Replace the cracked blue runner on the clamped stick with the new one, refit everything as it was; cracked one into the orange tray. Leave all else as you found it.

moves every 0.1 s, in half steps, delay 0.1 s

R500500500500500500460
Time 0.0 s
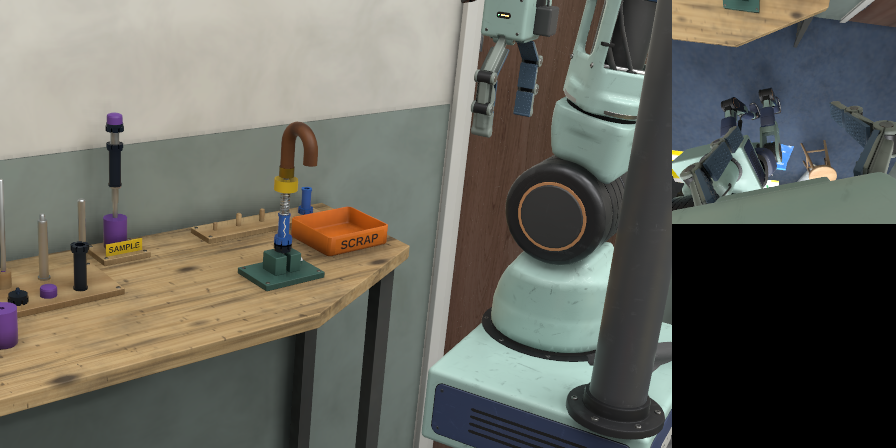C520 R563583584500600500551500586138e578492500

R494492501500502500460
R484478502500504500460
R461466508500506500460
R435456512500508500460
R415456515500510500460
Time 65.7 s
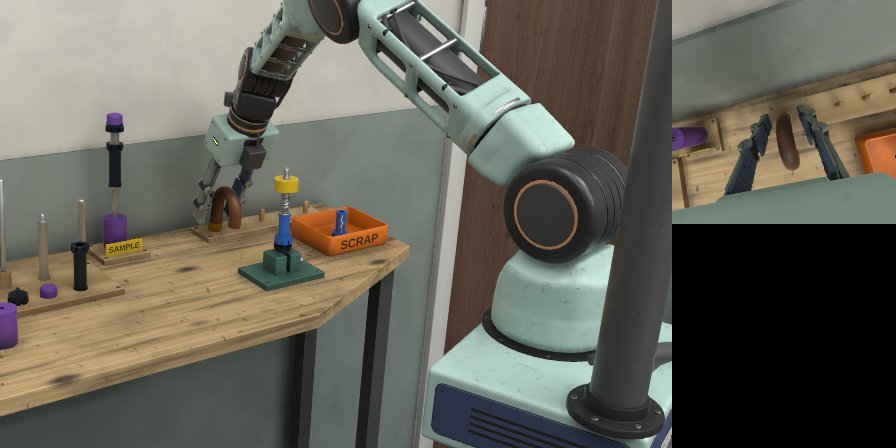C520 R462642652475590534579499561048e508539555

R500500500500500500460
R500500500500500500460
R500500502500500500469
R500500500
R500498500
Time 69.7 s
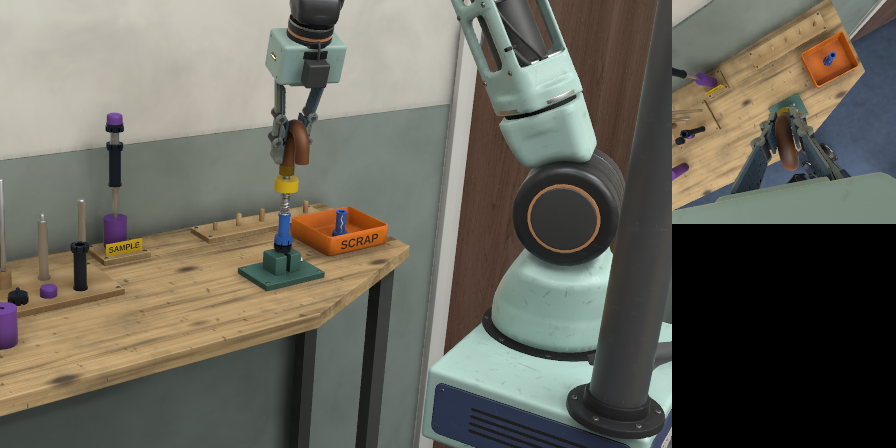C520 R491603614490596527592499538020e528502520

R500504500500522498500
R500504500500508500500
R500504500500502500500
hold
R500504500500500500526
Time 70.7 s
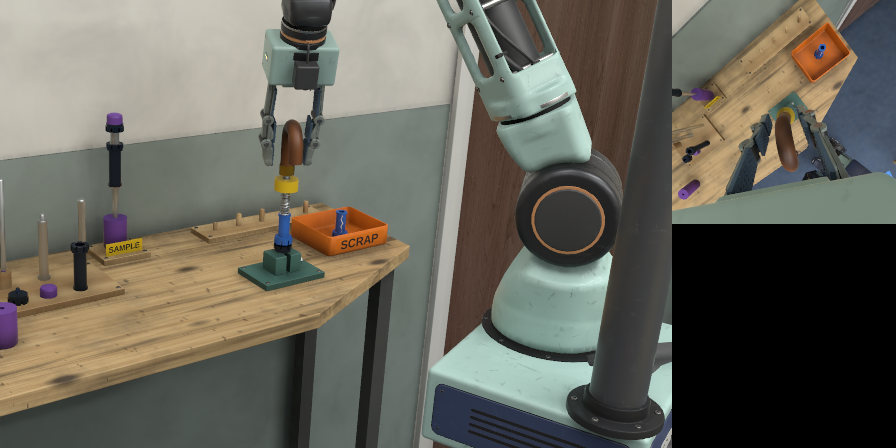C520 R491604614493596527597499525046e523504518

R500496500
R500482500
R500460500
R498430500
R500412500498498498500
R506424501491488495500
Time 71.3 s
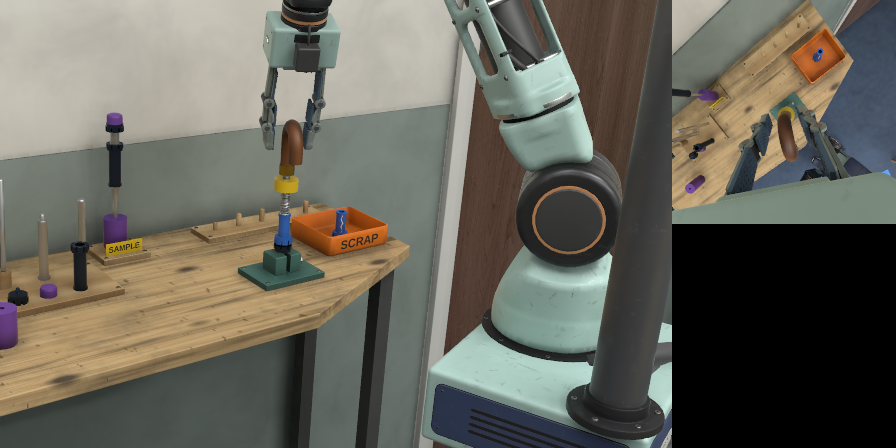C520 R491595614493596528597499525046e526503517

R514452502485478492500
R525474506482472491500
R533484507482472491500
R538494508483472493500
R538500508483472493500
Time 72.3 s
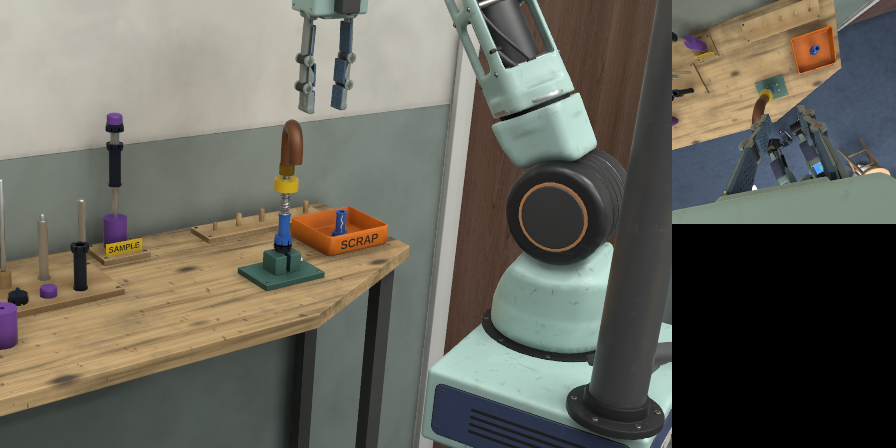C520 R503584616500600501580499560046e528506531

hold
R500500500500500500500
hold
R500504498500500500460
R499518496500500500460
R500534490500500500460
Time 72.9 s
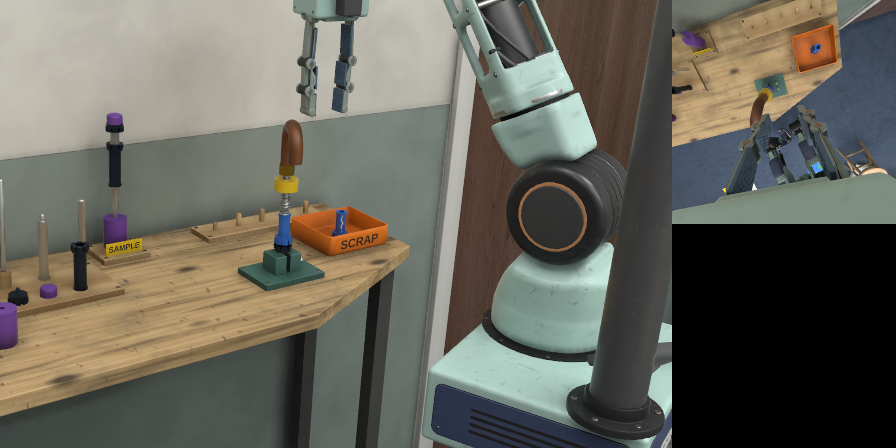C520 R503585616500600501580499561043e527507532

R499544482500500500462
R498544474
R493534467
R486520462
R471508458
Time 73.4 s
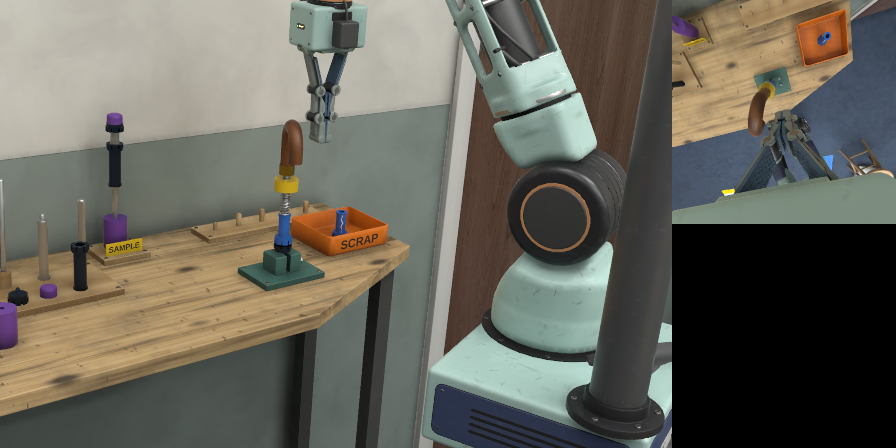C520 R502595610500600501580500561000e528505528

R458500462e488498476
R437500473
R422502490
R420502520
R431500549
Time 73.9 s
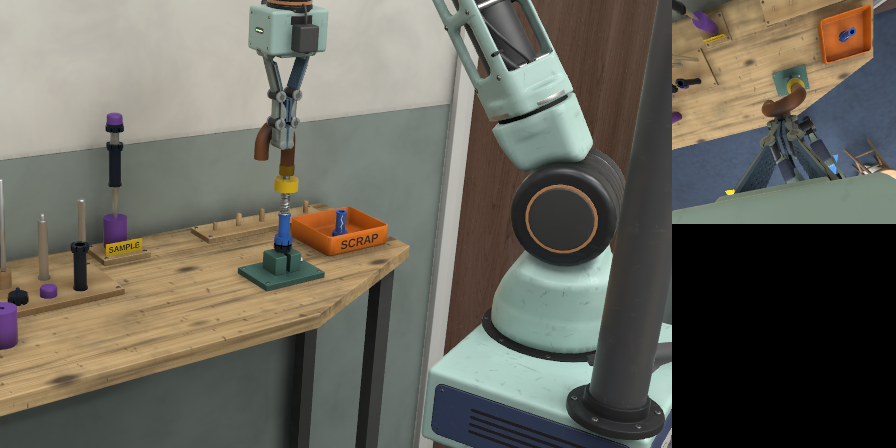C520 R489596603500600501579499561000e523506524

R461502573
R489502585
R525500581
R553500567
R575500539
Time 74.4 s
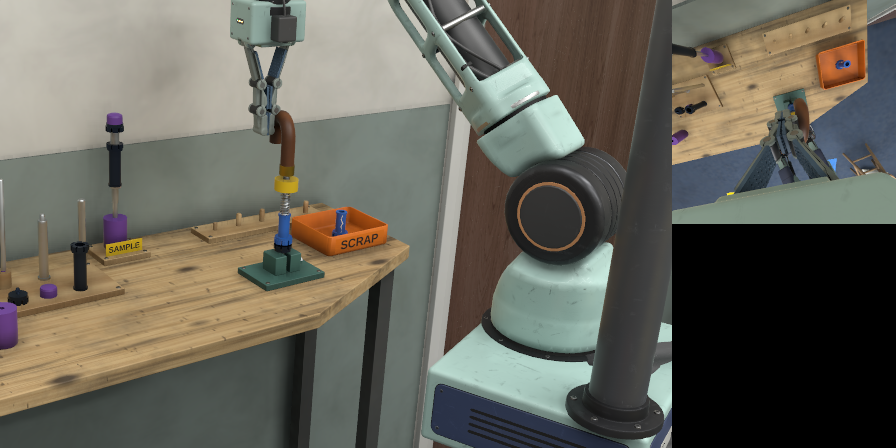C520 R483596623501600501579499561000e515519540

R584500509
R579498474
R565498446e530448443
R533498422
R505498414
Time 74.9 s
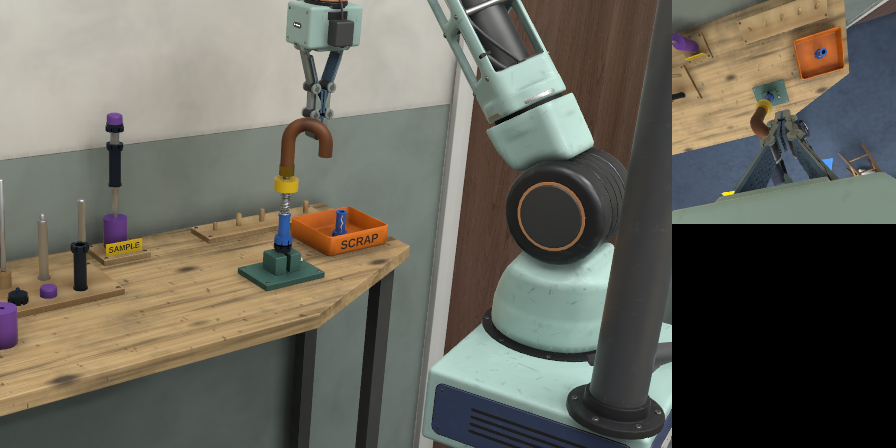C520 R502596618499600501580500561000e524511536

R472498421
R442500438
R420502468
R415500499
R424502534
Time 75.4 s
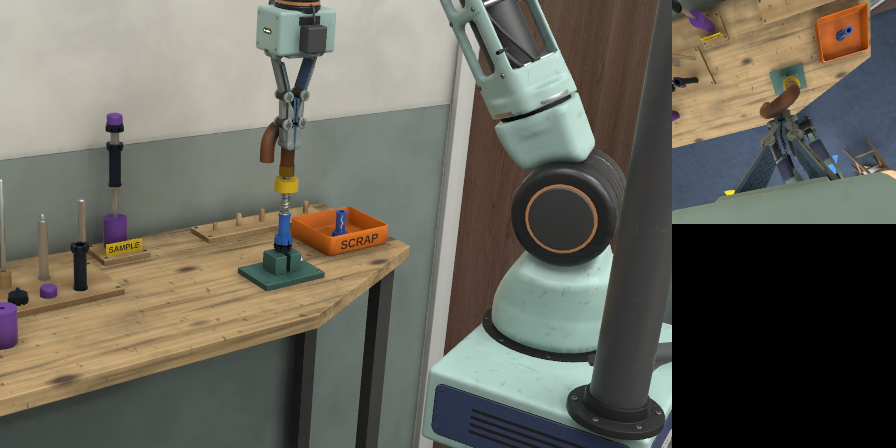C520 R489596603500600501579499561000e525505524

R440502560
R474502579
R503502587
R538500577
R563500557
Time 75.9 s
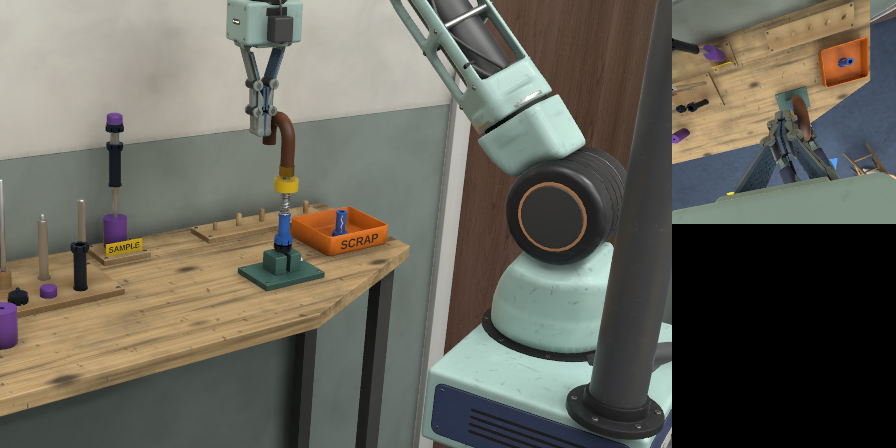C520 R481596621501600500579499561000e515518539

R581498524e525482502
R586498495
R571498459
R553498435
R520498418
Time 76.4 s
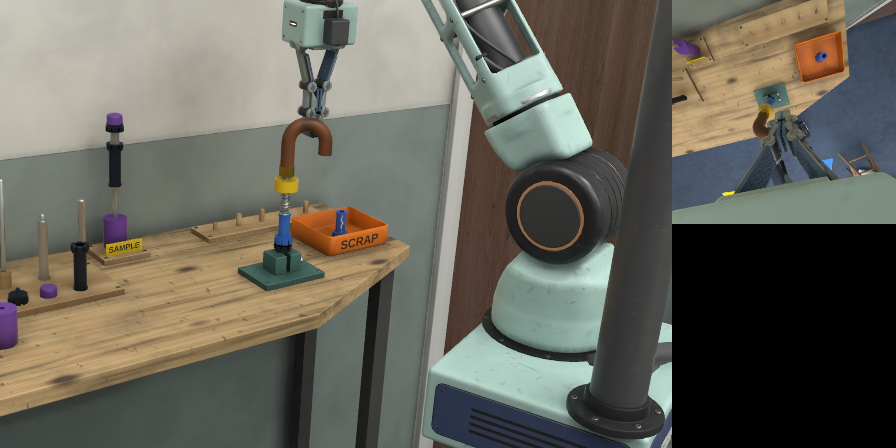C520 R501596621500600501580500561000e522512538

R491498414
R457500428
R432500450
R418502482
R415502513
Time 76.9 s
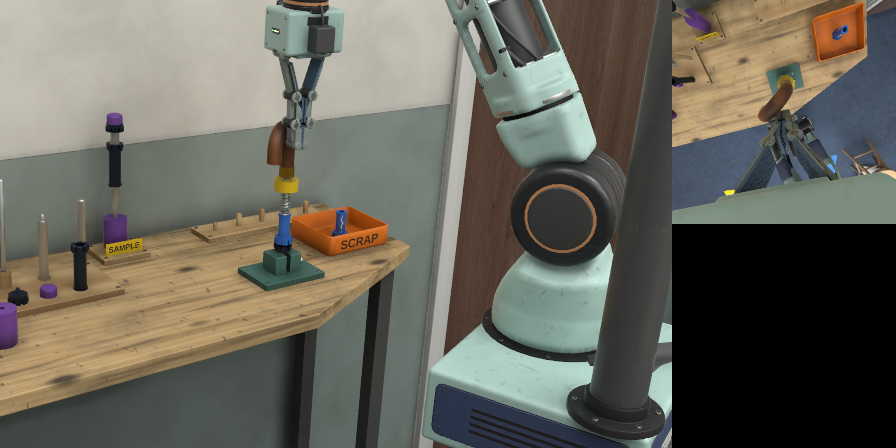C520 R492596603500600501579499561000e527504524

R430502547
R452502570
R486502583
R517500584
R551500569e507522545
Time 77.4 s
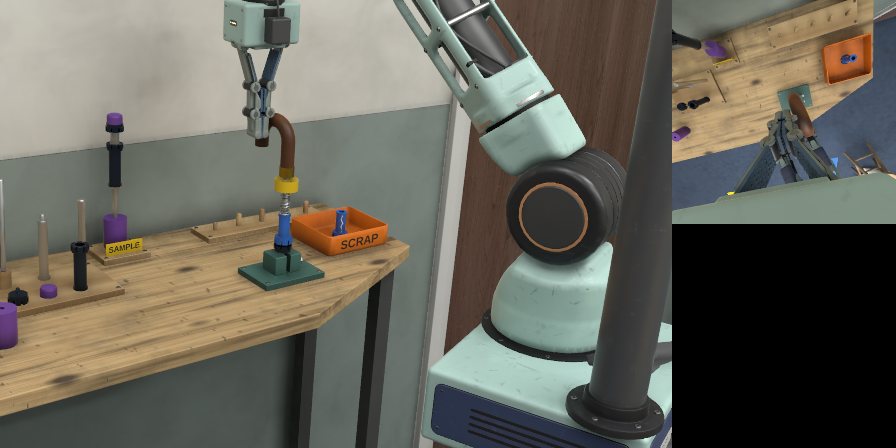C520 R480596619501600501580499561000e515517537

R572500546
R582498510
R582498479
R563498452
R543498437
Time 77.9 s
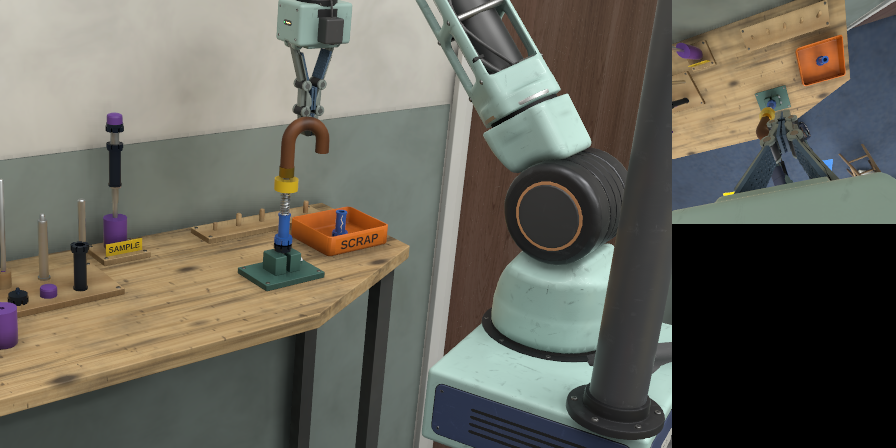C520 R499596623500600501580500561000e522514540

R519498438
R502500447
R494500460
R492500473
R492500485
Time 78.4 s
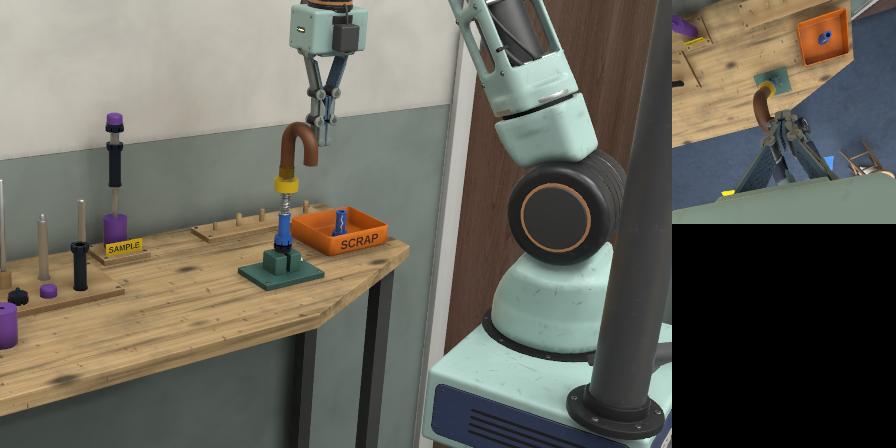C520 R503596610500600502580499561000e528505528

R493500491
R496490501
R500478512
R501462520
R505456521
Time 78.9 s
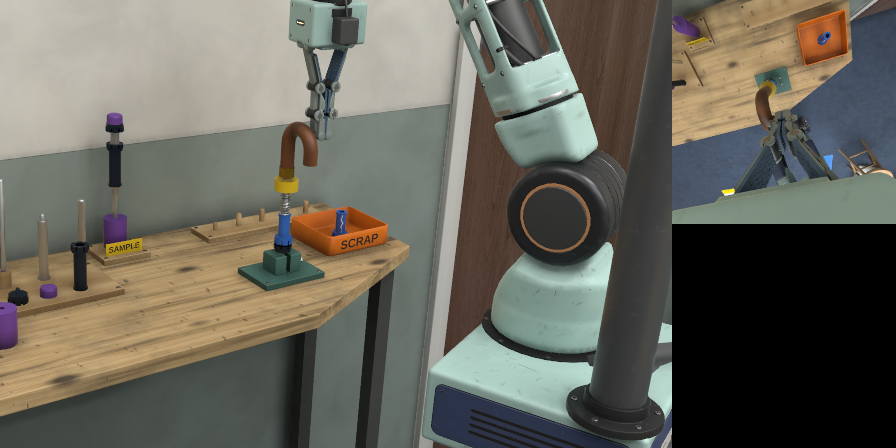C520 R503592611500600501579499561000e528505528

R502462516
R502474510
R501484504
R500490502
hold
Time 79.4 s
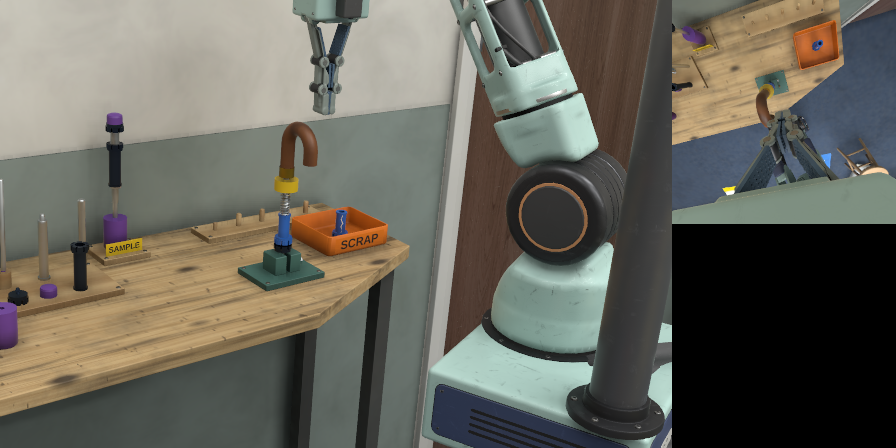C520 R503584614500600501579499561000e529505530

hold
hold
R503482495500500500540
R512462486500500500540
R530446461500500500540
R547444440500500500540
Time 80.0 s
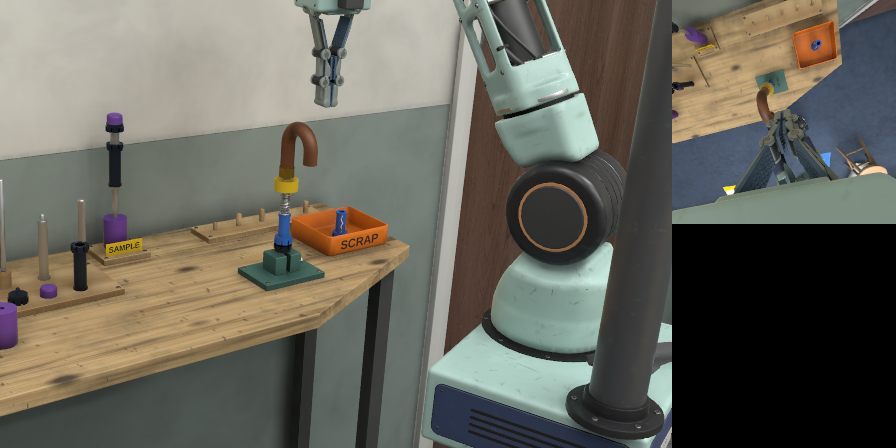C520 R504580612500600501579499561004e531504528

R554452431500500500540
R551468436500498498540
R539482452498500498540
R524490470498500498540
R514496484498500498540
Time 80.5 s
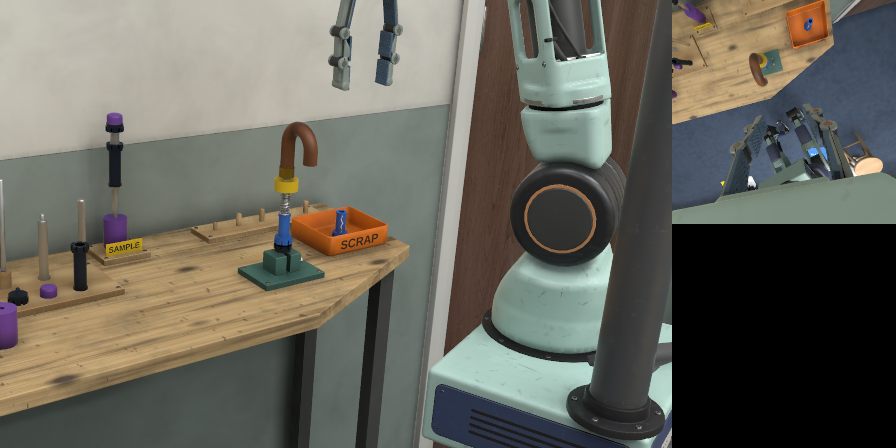C520 R517570597500600502579499561072e549494514

R506498489500500498540
R503500495500500500538
hold
hold
R500500500
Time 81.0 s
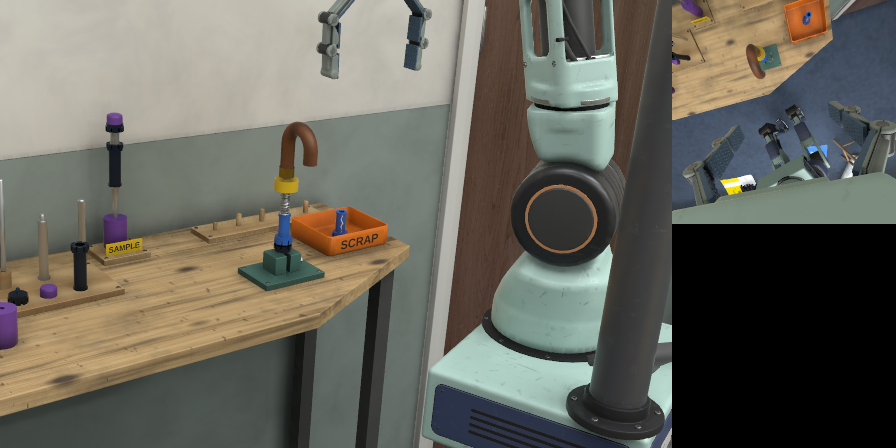C520 R518569594500600501579499561138e552493513

hold
hold
hold
hold
hold
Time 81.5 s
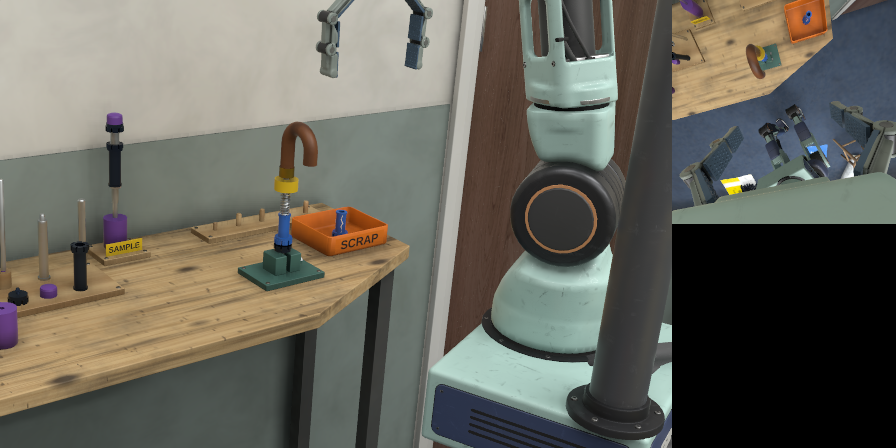C520 R518569594500600501579499561138e552494513

hold
hold
hold
hold
hold
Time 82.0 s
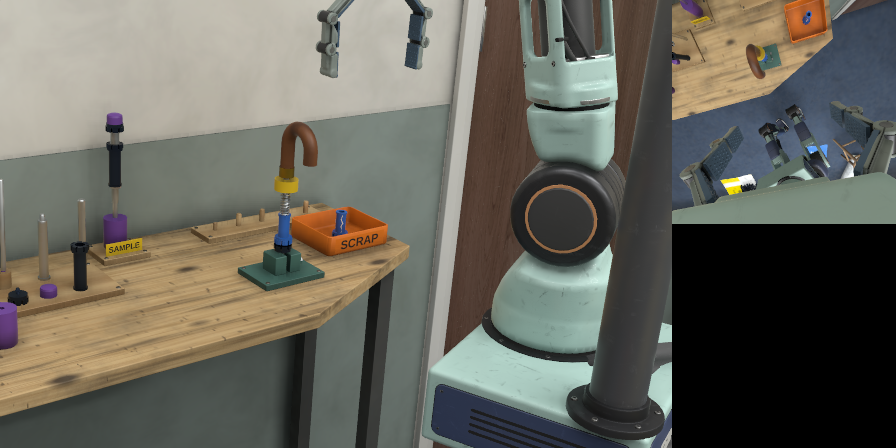C520 R518569594500600501579499561138e552494513

done
